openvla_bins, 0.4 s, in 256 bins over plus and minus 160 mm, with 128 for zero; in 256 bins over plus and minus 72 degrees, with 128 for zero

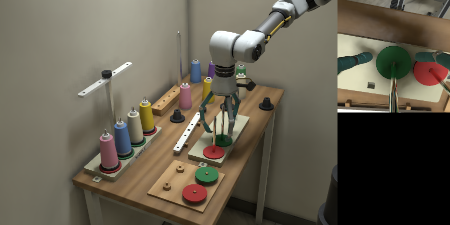R 175 60 1198, 4 87 49, -74 36 -57, 78, tips 0 -45 200, 39 23 200, -39 23 200. Base. Camera 714, -4 -87 -50

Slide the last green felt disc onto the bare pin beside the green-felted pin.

122 73 87 128 128 128 114 128 128 128 128 128 128 128 128 128 128 128 128
